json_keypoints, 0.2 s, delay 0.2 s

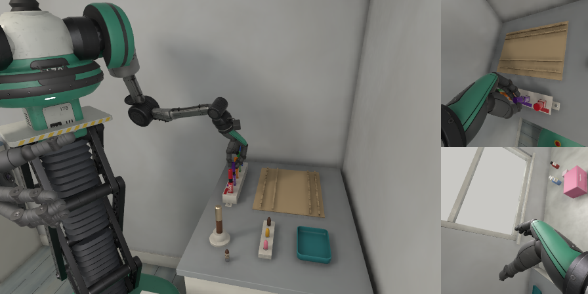R 535 -149 435, 59 79 17, 79 -53 -31, 96, tips 15 -12 123, 21 106 124, 4 106 125, -13 107 122, -28 104 102. L 309 446 119, -8 -26 -96, -26 -93 27, 12, tips 15 -33 125, 24 -61 125, 6 -60 126, -10 -40 66, -21 -39 59. Base. Camera 931 -231 610, -65 64 -42, 71 70 -4
{"right": {"points": [464.7, -243.4, 414.2, 489.3, -118.2, 452.8, 581.4, -179.2, 417.3], "thumb": [15.0, -12.0, 123.1], "index": [21.1, 105.6, 124.2], "middle": [3.9, 106.2, 125.3], "ring": [-12.5, 106.7, 121.6], "little": [-28.1, 104.4, 102.2]}, "left": {"points": [319.0, 477.2, 234.6, 304.9, 431.1, 123.5, 313.4, 461.0, 114.7], "thumb": [15.4, -33.3, 124.8], "index": [23.5, -60.7, 125.3], "middle": [5.8, -60.4, 125.8], "ring": [-10.2, -40.2, 65.6], "little": [-21.1, -38.7, 59.2]}, "base": [0.0, 0.0, 0.000]}

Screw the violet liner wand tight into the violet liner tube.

{"right": {"points": [464.3, -243.2, 414.3, 489.0, -118.0, 452.8, 581.0, -179.1, 417.4]}, "left": {"points": [337.0, 463.2, 232.6, 300.6, 440.8, 120.0, 316.9, 450.9, 114.5], "thumb": [16.5, -50.6, 118.3], "index": [22.2, -53.1, 122.1], "middle": [5.8, -52.1, 121.3], "ring": [-10.1, -40.1, 60.9], "little": [-20.3, -40.2, 55.0]}, "base": [0.1, 0.0, 0.000]}
